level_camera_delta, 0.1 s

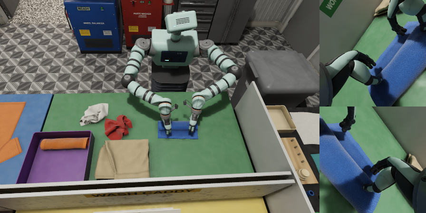R 105 1116 619, 0 97 23, 17 23 -96, 39, tips 12 13 104, 18 65 105, 3 66 105. L 256 1098 624, 0 100 3, 14 -3 99, 35, tips 13 -16 105, 18 -63 105, 3 -64 105. Base. Camera 1953, 4 81 58, 100 -5 0

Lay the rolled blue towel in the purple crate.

R500500500500500500501t500500500i500500500m500500500 L500495511492500501503t500501500i500499500m500500500
